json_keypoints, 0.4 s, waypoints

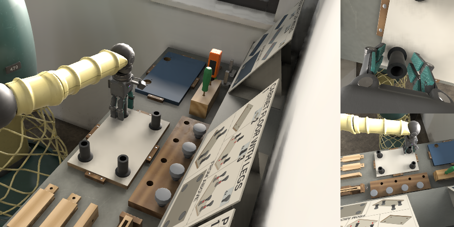R 548 203 43, 0 1 -100, 27 -96 0, 66. Camera 1275 -552 894, -43 64 -63, 79 61 9
{"arm": {"points": [547.7, 202.0, 162.5, 536.6, 244.2, 42.7, 559.8, 161.1, 42.4]}}

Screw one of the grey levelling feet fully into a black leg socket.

{"arm": {"points": [550.1, 202.8, 221.4, 539.1, 244.9, 101.5, 562.2, 161.8, 101.2]}}
